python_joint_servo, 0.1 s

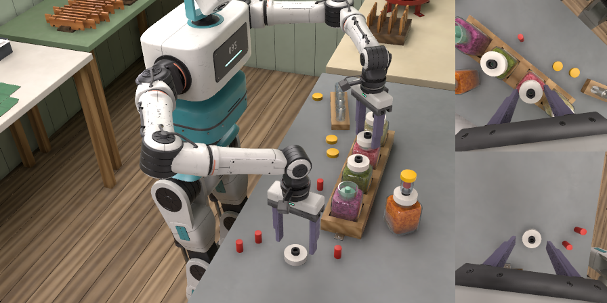R joints 99 58 -112 99 -88 74 -45, 464 -321 60, 0 0 -100, -100 9 0, 82. L joints 92 21 -92 79 92 -89 -72, 525 90 124, 0 0 -100, -77 64 0, 68. Torso joints 405. Base. Camera 825 -1224 1096, -41 68 -61, 89 46 -8
right.servo_j([1.720, 1.010, -1.961, 1.734, -1.535, 1.294, -0.779])
right.gripper.move(0.082)
left.servo_j([1.606, 0.363, -1.614, 1.371, 1.607, -1.546, -1.256])
left.gripper.move(0.068)
torso.move(0.405)
base.move(0.000, 0.000, 0.000)

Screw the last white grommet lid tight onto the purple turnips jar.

left.servo_j([1.604, 0.362, -1.610, 1.371, 1.603, -1.550, -0.775])
